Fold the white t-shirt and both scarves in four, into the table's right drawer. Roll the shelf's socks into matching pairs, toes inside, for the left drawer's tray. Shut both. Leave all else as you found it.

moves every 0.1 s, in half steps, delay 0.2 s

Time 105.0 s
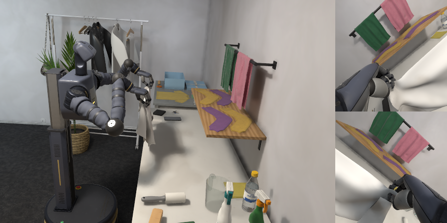C520 R474640651530595503595470510000t517551619i523563627m502554624r487551622l472553609e441648588 L474641751529596497405529509000t517449620i522439627m502447624r488451621l472449609e407648824

hold
hold
hold
hold
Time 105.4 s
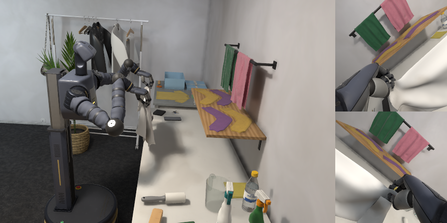C520 R474640651530595503595470510000t517551619i523563627m502554624r487551622l472553609e441648588 L474641751529596497405529509000t517449620i522439627m502447624r488451621l472449609e407648824

hold
hold
hold
hold
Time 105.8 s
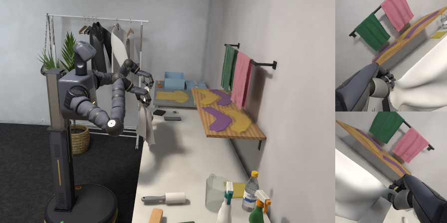C520 R474640651530595503595470510000t517551619i523563627m502554624r487551622l472553609e441648588 L474641751529596497405529509000t517449620i522439627m502447624r488451621l472449609e407648824

hold
hold
R469502505499506510500e463484448 L469510509501510510500
R441504506500510518500e463458444 L441510510502520518500
R431504507500512520500e458442438 L430512513502524520500e531496487
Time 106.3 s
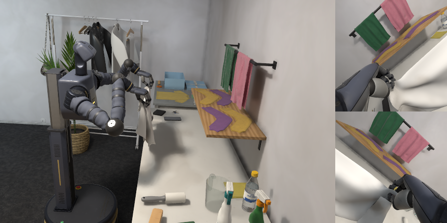C520 R474641651529596503595471510000t517551619i523563627m502554624r487551622l472553609e441645588 L473641751528596497405528509000t517449620i522439627m502447624r488451621l472449609e406647824

R439506506500512522500e450438433 L437514512502526520500
R453508506500512524500e450446435 L449518511502526522500
R466512503500512524500e447464441 L463522510502522522500
R478520502500510522500e447486441 L477528510502516520500
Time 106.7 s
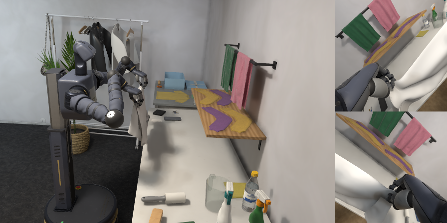C520 R460642651515599501599485501000t517551619i523563627m502554624r487551622l472553609e441630585 L459642751514599497405515528000t516449620i523439627m502447624r488451621l472449609e399644827

R487530505500506520500e444500436 L485538511502510520500
R493544507500502518500e439506430 L489554509502506518500
R493560505500500516500e431510425 L489570509502502516500
R497562506501498514500e433516429 L493572509503498514500
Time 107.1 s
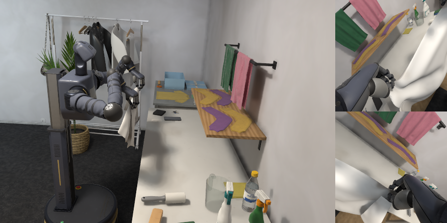C520 R454647651500600500600500495000t517551619i523563627m502554624r487551622l472553609e438625583 L454647752500600500408500538000t516449620i523439627m502447624r488451621l472449609e399645827

R504556504501498512500e435522429 L499564508503494512500
R520546504501498506500e440526440 L515552510501486506500
R536538505502498500500 L535542509498480500500
R554530505500496498500 L554536507496478498500
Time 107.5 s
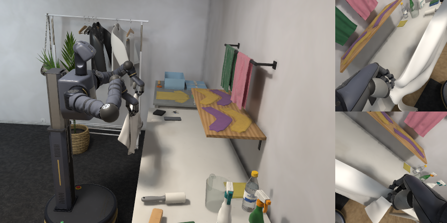C520 R454659651491600500600509496000t517551619i523563627m502554624r487551622l472553609e435627579 L453659751491599504407490536000t516449620i523439627m502447624r488451621l472449609e398647827

R568528505500496496500 L568534507498478496500
R578528506500498496500 L576532505498478496500
R580530504500498496500 L578532506498478496500
R576532505500498498500 L574534505500484498500
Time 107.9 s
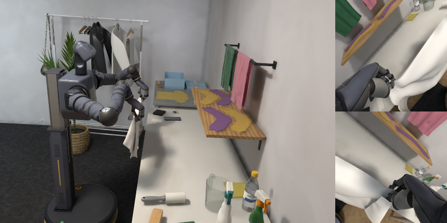C520 R466665651493600500600507499000t517551619i523563627m502554624r487551622l472553609e435632579 L466666751493600502402493520000t516449620i523439627m502447624r488451621l472449609e407654822

R572534505 L568538505500490500500
R570538505500498500500 L568542507
R572542505500498502500 L570544507500498502500
R572544505500500502500 L572546505500500502500
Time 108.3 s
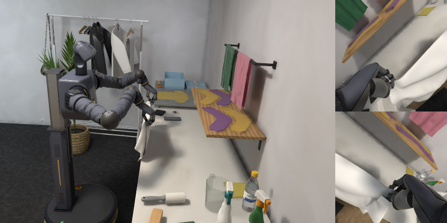C520 R482672651493600500600507500000t517551619i523563627m502554624r487551622l472553609e437637581 L482672751493600501401493510000t516449620i522439627m502447624r488451621l472449609e415659816

R572544505500502502500 L570548505500500502500
R570544505502500502500 L568548505500500502500
R568546505502500504500 L566548504500500502500
R562546504500500504500 L562548504500500504500
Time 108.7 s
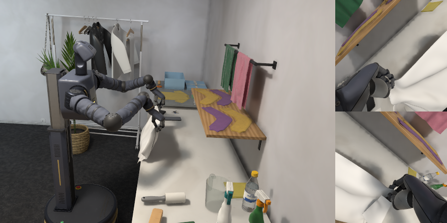C520 R498681651491600499600509500000t517551619i523563627m502554624r487551622l472553609e441641586 L497681751491600501401491509000t516449620i522439627m502447624r488451621l472449609e422664809

R560546506500500504500 L560548506500500504500
R558548506500500504500 L558550506502500504500
R556548503500500504500 L556550503501500506500
R554548503499500506500 L554550503501500506500
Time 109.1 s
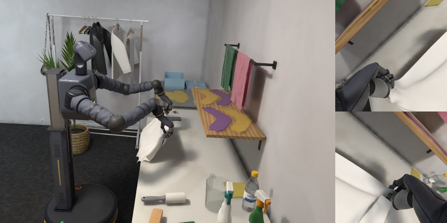C520 R511691651487599500599513501000t517551619i523563627m502554624r487551622l472553609e445645593 L510691752488599501401488509000t516449620i522439627m502447624r488451621l472449609e429666802

R554548503499500506500 L552550503500500504500
R550548505502502504500e505512513 L550550503500500504500
R546546504502502504500 L546548504501500506500
R544544504500500504500 L544546504
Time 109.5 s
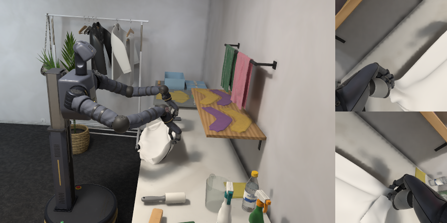C520 R522701651483598499598517501000t517551619i523563627m502554624r487551622l472553609e449648602 L522701751483599501402483509000t516449620i522439627m502447624r488451621l472449609e436667793

R542544504 L542544502500500502500
R540542504 L540544502
R538540504500500500500 L538542504
R536540503 L536540503
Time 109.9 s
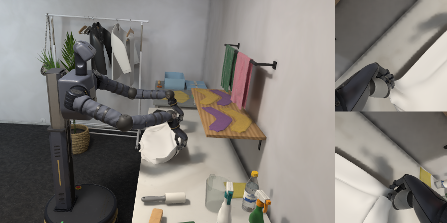C520 R532710651480598500598520501000t517551619i523563627m502554624r487551622l472553609e452651611 L531711751480598502403480510000t516449620i522439627m502447624r488451621l472449609e442667783

R534540503 L534540503
R532538503 L534538503
R526534503 L530536503
R516522502 L518522502
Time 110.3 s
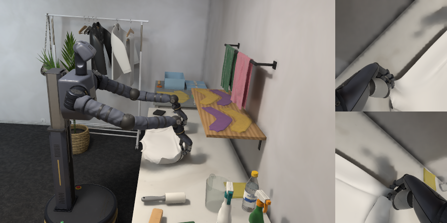C520 R539718651480598500598520501000t517551619i523563627m502554624r487551622l472553609e454654623 L538719752480598502403480510000t516449620i522439627m502447624r488451621l472449609e447665774

hold
hold
hold
hold
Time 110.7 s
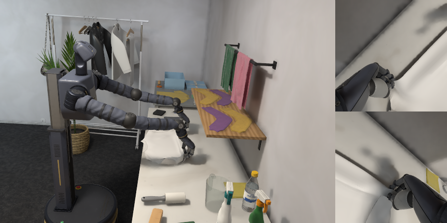C520 R542722651480598500598520501000t517551619i523563627m502554624r487551622l472553609e454655627 L541722751480598502402480510000t516449620i522439627m502447624r488451621l472449609e449664770

hold
L504506502
R500502502 L504506502
hold
